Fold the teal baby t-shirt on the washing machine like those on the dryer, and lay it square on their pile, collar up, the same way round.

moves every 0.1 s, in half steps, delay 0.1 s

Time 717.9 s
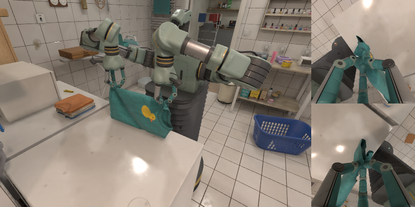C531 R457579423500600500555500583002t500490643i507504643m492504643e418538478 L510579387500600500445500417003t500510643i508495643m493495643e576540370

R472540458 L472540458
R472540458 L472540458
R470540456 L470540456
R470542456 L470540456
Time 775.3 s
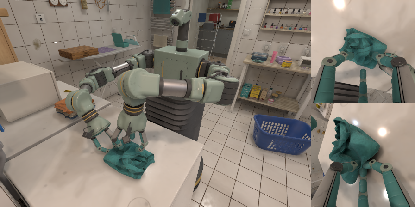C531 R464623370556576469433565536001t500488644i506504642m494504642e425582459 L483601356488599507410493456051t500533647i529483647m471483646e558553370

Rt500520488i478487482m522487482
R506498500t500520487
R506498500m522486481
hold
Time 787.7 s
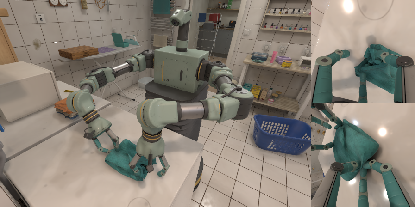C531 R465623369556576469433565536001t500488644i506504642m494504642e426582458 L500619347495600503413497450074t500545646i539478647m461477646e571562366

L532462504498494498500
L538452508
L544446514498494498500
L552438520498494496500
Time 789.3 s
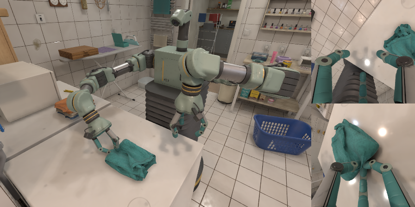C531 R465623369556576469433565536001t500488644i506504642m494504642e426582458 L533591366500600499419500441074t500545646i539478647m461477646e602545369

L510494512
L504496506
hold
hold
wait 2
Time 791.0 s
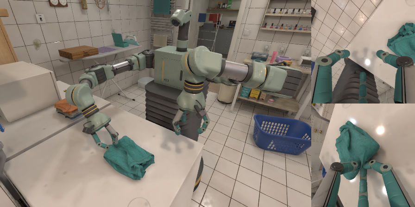C531 R464616370552580471430560539001t500488644i506504642m494504642e426575458 L534590367500600500419500441074t500545646i539478647m461477646e602545370

R494454510506498512500
R492452510508498512500
R492450512508498514500
R492448512510498516500
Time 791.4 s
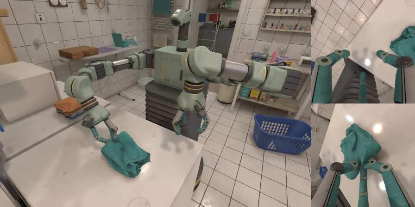C531 R462609372546585475425552541001t500488644i506504642m495504642e426568456 L534590367500600500419500441074t500545646i539478647m461477646e602545370

R492446512510498518500
R490444514510498520500
R490444514510496520500
R490444514510496520500
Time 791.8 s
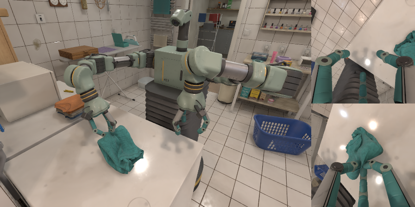C531 R460602373539590480421544542001t500488644i506504642m495504642e429559455 L534590367500600500419500441074t500545646i539478647m461477646e602545370

R490444516512494522500
R488442516512492522500
R486442518512490524500
R486442518512486524500
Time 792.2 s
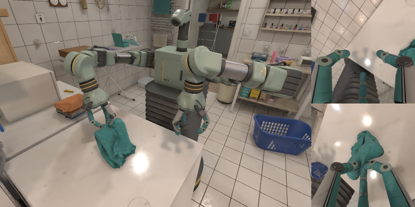C531 R458593375527595488414530541001t500488643i506504642m495504642e433549453 L534590367500600500419500441074t500545646i539478647m461477646e602545370

R486442518512484526500
R486442518510480526500
R486444520510478526500
R486448520510476526500
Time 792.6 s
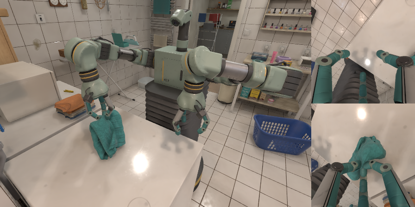C531 R455585378514599495407515533001t500488643i506504642m495504642e439539451 L534590367500600500419500441074t500545646i539478647m461477646e602545370

R486450520508474528500
R486454520508472528500
R488456520506472526500i478486482
R488460520506470526500
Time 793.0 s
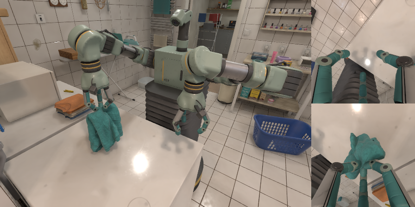C531 R453579380502600500402502521001t500489643i505504642m495504642e445531450 L534590367500600500419500441074t500545646i539478647m461477646e602545370

R488464520504468526500
R490466520502466524500
R490468518502464522500
R488470518500464522500
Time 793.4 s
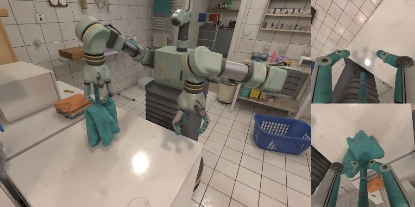C531 R451573383487599500401487501001t500488643i505504642m494504642e448525452 L534590367500600500419500441074t500545646i539478647m461477646e602545370

R488472518500462522500m523486481
R490474518498462520500
R492476516498462520500i478486481
R492478516496462518500
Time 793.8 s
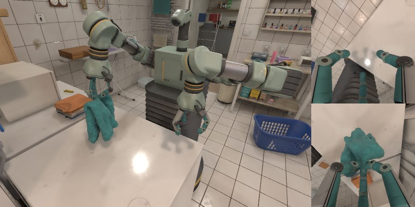C531 R449570385478597497404478483001t500488643i505504642m494504642e447521456 L534590367500600500419500441074t500545646i539478647m461477646e602545370

R492480516496462516500t500521487
R492482514496464514500
R494484514496466512500
R494486512494470512500
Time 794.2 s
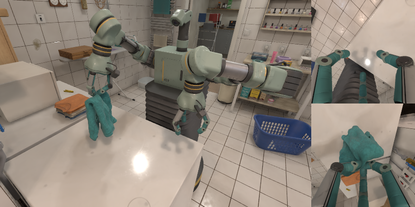C531 R448567386471595489412469464001t500489643i505504642m494504642e445518460 L534590367500600500419500441074t500545646i539478647m461477646e602545370

R496488512494472510500e478502520
R496490510496476508500
R496492510496478506500
R496494508
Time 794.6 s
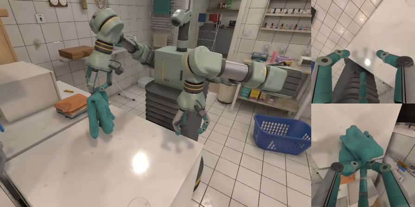C531 R447566387469593483418464455001t500489643i505504642m494504642e442517464 L534590367500600500419500441074t500545646i539478647m461477646e602545370

hold
hold
hold
hold
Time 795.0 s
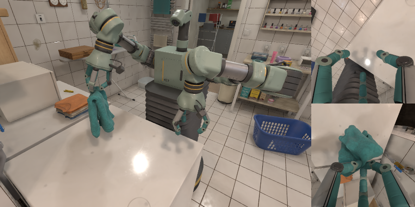C531 R447565387468593481420463452001t500489643i505504642m494504642e441517465 L534590367500600500419500441074t500545646i539478647m461477646e602545370

hold
hold
R498498504
hold
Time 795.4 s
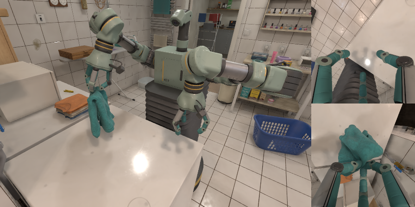C531 R447565387468593481420463452001t500489643i505504642m494504642e441517465 L534590367500600500419500441074t500545646i539478647m461477646e602545370

hold
R498498504
hold
hold
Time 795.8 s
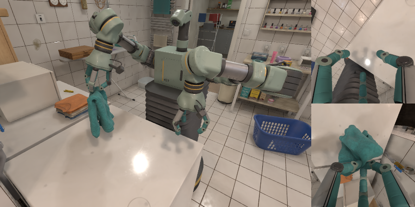C531 R446565387468593481420463452001t500489643i505504642m494504642e441517465 L534590367500600500419500441074t500545646i539478647m461477646e602545370

hold
hold
hold
hold
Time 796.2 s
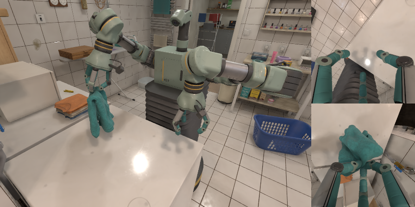C531 R446565387468593481420463452001t500489643i505504642m494504642e441517465 L534590367500600500419500441074t500545646i539478647m461477646e602545370

hold
hold
hold
hold
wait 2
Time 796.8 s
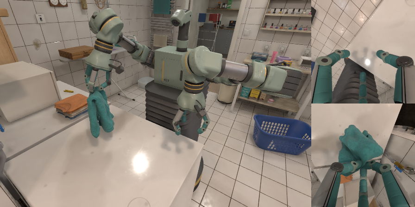C531 R446565387468593481420463452001t500489643i505504642m494504642e441517465 L534590367500600500419500441074t500545646i539478647m461477646e602545370

B498495500
B493485500
B488474500
R492494514498500500500 B483464500
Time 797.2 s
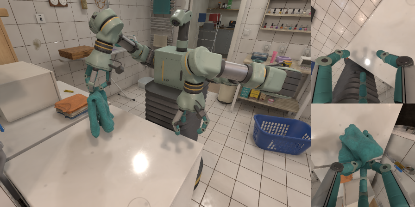C531 R444566391468593482420463452001t500489643i505504642m494504642e437517470 L531591371500600500419500441074t500545646i539478647m461477646e599545375

R494494514 B479456500
B476448500
B474443500
B472440500
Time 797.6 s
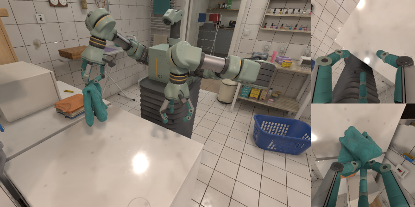C531 R431565413468593481420463452001t500489643i505504642m494504642e425517490 L519590392500600500419500441074t500545646i539478647m461477646e587545394

B471439500
B471439500
B473441500
B475445499
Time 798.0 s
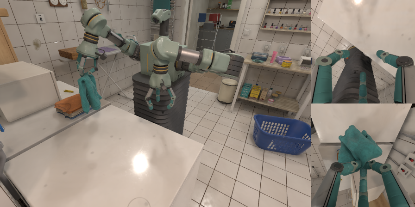C531 R419565434468593481420463452001t500489643i505504642m494504642e411517514 L506590413500600500419500441074t500545646i539478647m461477646e573545419

B477451499
B480458500
B485468500
B490478500
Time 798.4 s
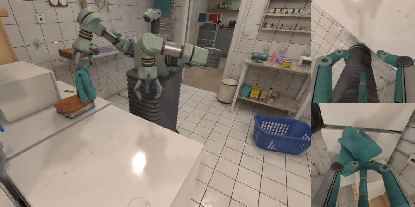C531 R406565453468593481420463452001t500489643i505504642m494504642e401517531 L494590432501600499419500441074t500545646i539478647m461477646e562545436

B495489500
hold
hold
hold
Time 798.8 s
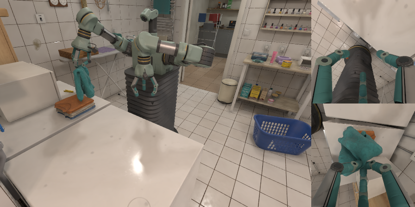C531 R405565456468593481420463452001t500489643i505504642m494504642e399517533 L492590436501600500419500441074t500545646i539478647m461477646e561545438

hold
hold
hold
hold
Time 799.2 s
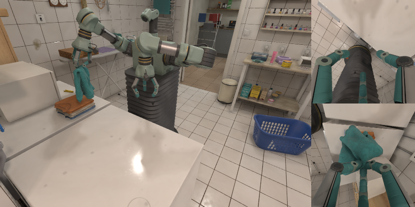C531 R405565457468593481420463452001t500489643i505504642m494504642e399517534 L492590436500600500419500441074t500545646i539478647m461477646e561545438

hold
hold
hold
hold
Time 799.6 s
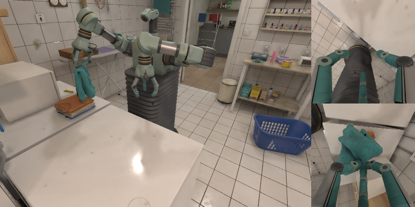C531 R405565456468593481420463452001t500489643i505504642m494504642e399517534 L492590435500600500419500441074t500545646i539478647m461477646e561545438

hold
hold
hold
hold
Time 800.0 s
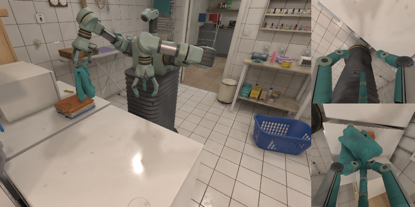C531 R405565456468593481420463452001t500489643i505504642m494504642e399517534 L492590436500600500419500441074t500545646i539478647m461477646e561545438

hold
hold
hold
hold
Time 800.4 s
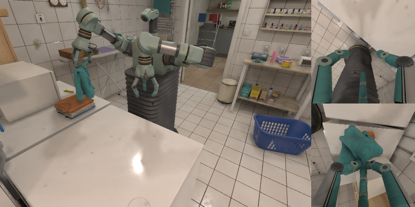C531 R405565456468593481420463452001t500489643i505504642m494504642e399517534 L492590435500600500419500441074t500545646i539478647m461477646e561545438

hold
hold
hold
hold
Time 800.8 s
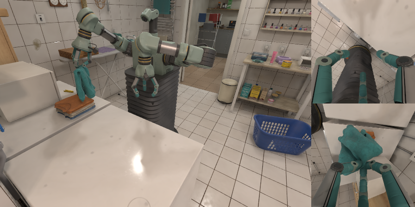C531 R405565456468593481420463452001t500489643i505504642m494504642e399517534 L492590435500600500419500441074t500545646i539478647m461477646e561545438

hold
hold
hold
hold
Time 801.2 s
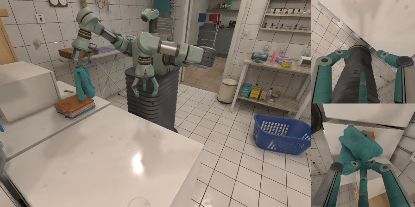C531 R405565456468593481420463452001t500489643i505504642m494504642e399517534 L492590435500600500419500441074t500545646i539478647m461477646e561545438

hold
hold
hold
hold
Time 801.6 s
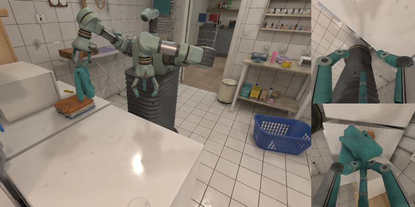C531 R405565456468593481420463452001t500489643i505504642m494504642e399517534 L492590435500600500419500441074t500545646i539478647m461477646e561545438

hold
hold
hold
hold
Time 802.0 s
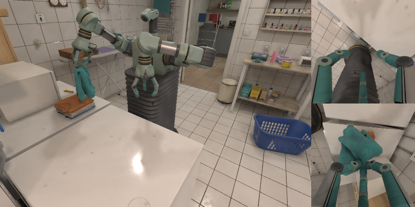C531 R405565456468593481420463452001t500489643i505504642m494504642e399517534 L492590435500600500419500441074t500545646i539478647m461477646e561545438

hold
hold
R496498500498498500500
R492498498498496502500
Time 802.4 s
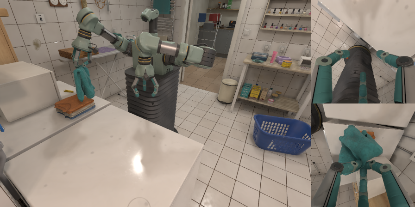C531 R405565456468593481420463452001t500489643i505504642m494504642e399517534 L492590435500600500419500441074t500545646i539478647m461477646e561545438

R490498496
R486498494498496502500
R484498492498496502500
R484498490498494502500
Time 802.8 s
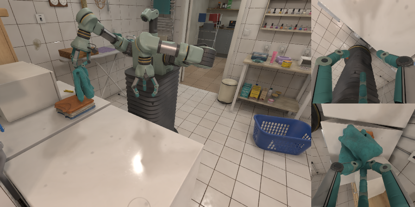C531 R403565455468592480422462451001t500489643i505504642m494504642e399518534 L492590435500600500419500441074t500545646i539478647m461477646e561545438

R482498488498494504500
R482498486498494504500
R480496484498494504500
R478496484498492504500
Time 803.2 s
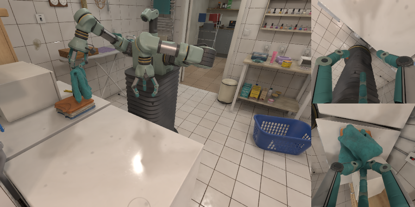C531 R400565452467592478424460449001t500489643i505504642m494504642e399519533 L492590435500600500419500441074t500545646i539478647m461477646e561545438

R476498484498492504500
R476498482496492504500
R474498482496492504500
R474498480496492504500
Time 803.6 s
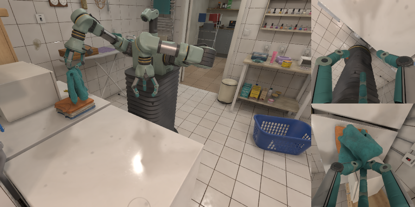C531 R397565449466591475427458446001t500489643i505504642m494504642e399520532 L492590435500600500419500441074t500545646i539478647m461477646e561545438

R472498478496490504500
R472498478496490504500
R472498476496490504500
R470498476496490506500
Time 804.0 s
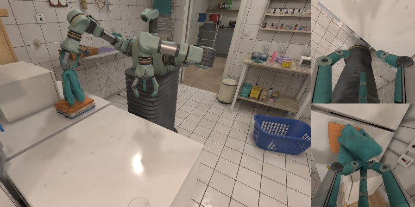C531 R392565445466589472431455443001t500489643i505504642m494504642e398522531 L492590435500600500419500441074t500545646i539478647m461477646e561545438

R470498476496490506500
R468498474494490506500
R468498474494488506500
R466498472494488506500
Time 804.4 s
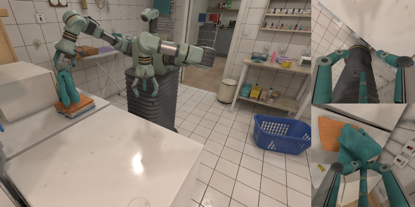C531 R388566441465588468435453441001t500489643i505504642m494504642e398524529 L492590435500600500419500441074t500545646i539478647m461477646e561545438

R466500470494488506500
R464502468494488506500
R464506466494488506500
R462506464492486506500
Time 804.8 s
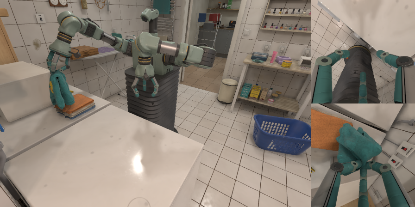C531 R383566435464586464440449438001t500489643i505504642m494504642e398527526 L492590435500600500419500441074t500545646i539478647m461477646e561545438

R464508464492486506500
R464512466492486506500
R468514470494488506500
R472516474494490506500
